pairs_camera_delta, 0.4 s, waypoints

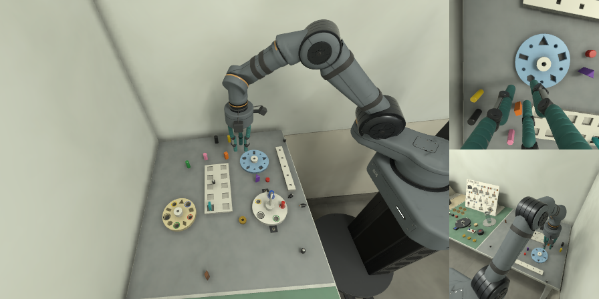R 66 -13 864, 9 66 74, 82 37 -43, 32. Base. Camera 711, -9 -66 -74

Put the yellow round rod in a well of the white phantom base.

position x=-44 y=-59 z=+71 rotation rx=+0.5 ry=-0.3 rz=+0.3 | base forward=+0 left=+0 turn_left=+0.0
